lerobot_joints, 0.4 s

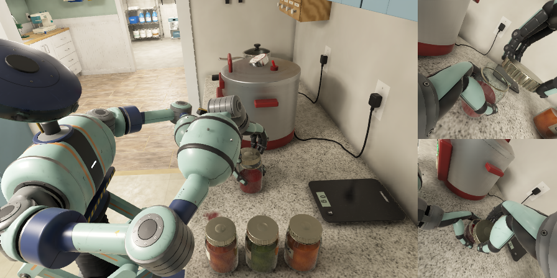R joints 99 19 -74 89 -97 75 -156, 564 47 1055, 0 0 -100, 67 74 0, 62, tips 15 10 124, 21 86 125, 4 87 125, -12 81 121. L joints 73 44 -82 127 9 -72 154, 585 61 954, 56 -72 -41, -78 -62 0, 63, tips 15 -9 124, 21 -86 125, 4 -88 125, -12 -90 121. Torso joints 294. Camera 502 -597 1513, -6 85 -53, 100 2 -8
{"right_j1.pos": 99.4, "right_j2.pos": 18.9, "right_j3.pos": -73.5, "right_j4.pos": 88.5, "right_j5.pos": -96.8, "right_j6.pos": 75.4, "right_j7.pos": -156.4, "right_grip.pos": 65, "right_thumb_x.pos": 14.8, "right_thumb_y.pos": 9.7, "right_thumb_z.pos": 124.4, "right_index_x.pos": 21.1, "right_index_y.pos": 86.1, "right_index_z.pos": 125.2, "right_middle_x.pos": 4.0, "right_middle_y.pos": 87.3, "right_middle_z.pos": 125.0, "right_ring_x.pos": -12.4, "right_ring_y.pos": 80.8, "right_ring_z.pos": 121.5, "left_j1.pos": 73.5, "left_j2.pos": 44.2, "left_j3.pos": -82.2, "left_j4.pos": 126.8, "left_j5.pos": 9.1, "left_j6.pos": -71.8, "left_j7.pos": 154.0, "left_grip.pos": 66, "left_thumb_x.pos": 15.5, "left_thumb_y.pos": -8.9, "left_thumb_z.pos": 123.9, "left_index_x.pos": 21.1, "left_index_y.pos": -85.9, "left_index_z.pos": 125.1, "left_middle_x.pos": 3.9, "left_middle_y.pos": -88.1, "left_middle_z.pos": 125.2, "left_ring_x.pos": -12.2, "left_ring_y.pos": -90.1, "left_ring_z.pos": 121.4, "t1.pos": 293.6}

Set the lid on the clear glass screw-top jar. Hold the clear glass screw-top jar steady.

{"right_j1.pos": 97.6, "right_j2.pos": 15.4, "right_j3.pos": -72.5, "right_j4.pos": 82.5, "right_j5.pos": -93.6, "right_j6.pos": 73.4, "right_j7.pos": -167.5, "right_grip.pos": 49, "right_thumb_x.pos": 16.0, "right_thumb_y.pos": 50.9, "right_thumb_z.pos": 113.7, "right_index_x.pos": 20.4, "right_index_y.pos": 61.1, "right_index_z.pos": 121.4, "right_middle_x.pos": 4.8, "right_middle_y.pos": 72.3, "right_middle_z.pos": 122.3, "right_ring_x.pos": -11.7, "right_ring_y.pos": 75.7, "right_ring_z.pos": 121.1, "left_j1.pos": 73.3, "left_j2.pos": 44.2, "left_j3.pos": -82.2, "left_j4.pos": 126.6, "left_j5.pos": 9.3, "left_j6.pos": -71.7, "left_j7.pos": 154.0, "left_grip.pos": 51, "left_thumb_x.pos": 17.5, "left_thumb_y.pos": -48.8, "left_thumb_z.pos": 115.2, "left_index_x.pos": 20.2, "left_index_y.pos": -62.1, "left_index_z.pos": 122.3, "left_middle_x.pos": 4.1, "left_middle_y.pos": -73.1, "left_middle_z.pos": 123.2, "left_ring_x.pos": -11.6, "left_ring_y.pos": -82.4, "left_ring_z.pos": 121.4, "t1.pos": 293.5}
